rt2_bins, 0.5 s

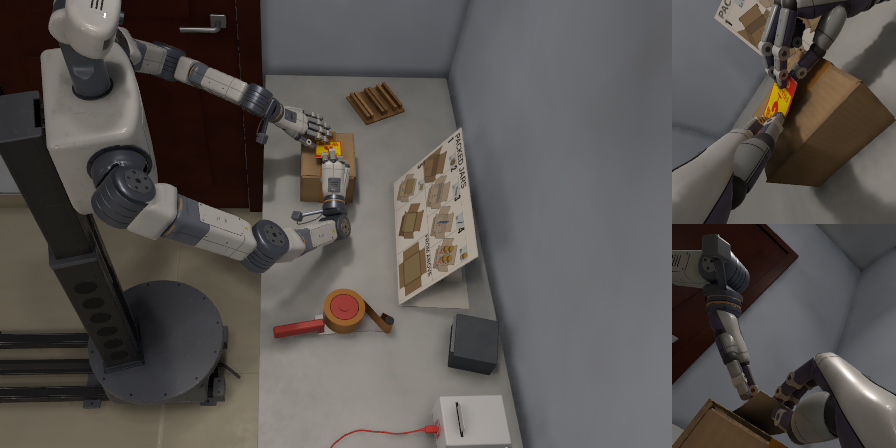R 598 77 150, 26 92 -29, 7 28 96, 0, tips 15 42 123, 23 52 125, 6 53 125, -10 43 56, -22 42 51. L 530 194 115, 7 26 -96, -96 28 1, 29, tips 55 -104 74, 27 -143 96, 5 -153 102, -17 -145 98, -40 -123 85. Base. Camera 172 -1073 1550, 22 54 -81, 95 -29 7

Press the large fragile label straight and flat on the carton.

0 128 128 127 128 128 128 255 128 128 128 128 128 128 128 129 128 128 128 128 128 128 128 126 129 111 128 128 128 203 128 128 128 128 127 128 128 128 128 128 128 128 128 128 128 128 128 128
